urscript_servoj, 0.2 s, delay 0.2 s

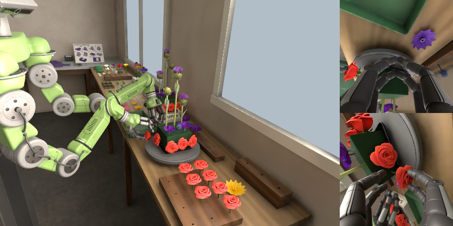R joints -46 7 25 94 4 -100 -99, 555 128 968, 75 12 -65, -66 25 -71, 45, tips 19 -29 147, 18 32 147, -18 32 147, -18 -30 147. L joints 17 21 49 44 76 -131 -109, 646 253 960, 25 -40 -88, 86 51 1, 0, tips 19 8 146, 18 -5 146, -18 -7 146, -18 6 146. Torso joints 688. Base. Camera 392 -894 1530, 24 88 -40, 97 -25 4
servoj([-0.8009, 0.1233, 0.4333, 1.6371, 0.0627, -1.7504, -1.7316]) # right
rq_move(163) # right
set_thumb([0.019, -0.029, 0.147]) # right
set_index([0.018, 0.032, 0.147]) # right
set_middle([-0.018, 0.032, 0.147]) # right
set_ring([-0.018, -0.030, 0.147]) # right
servoj([0.2972, 0.3658, 0.8545, 0.7670, 1.3186, -2.2894, -1.9088]) # left
rq_move(255) # left
set_thumb([0.019, 0.008, 0.146]) # left
set_index([0.018, -0.005, 0.146]) # left
set_middle([-0.018, -0.007, 0.146]) # left
set_ring([-0.018, 0.006, 0.146]) # left
set_torso([0.688])
set_base([0.000, 0.000, 0.0000])

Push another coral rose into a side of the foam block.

servoj([-0.7906, 0.1176, 0.3835, 1.6367, -0.0864, -1.5593, -1.7447]) # right
rq_move(170) # right
set_thumb([0.019, -0.030, 0.147]) # right
set_index([0.018, 0.028, 0.146]) # right
set_middle([-0.018, 0.028, 0.146]) # right
set_ring([-0.018, -0.029, 0.147]) # right
servoj([0.2961, 0.3717, 0.8484, 0.7639, 1.3149, -2.2853, -1.9120]) # left
set_thumb([0.019, 0.005, 0.145]) # left
set_index([0.018, -0.002, 0.144]) # left
set_middle([-0.018, -0.003, 0.145]) # left
set_ring([-0.018, 0.003, 0.145]) # left
set_base([0.000, 0.000, -0.0002])
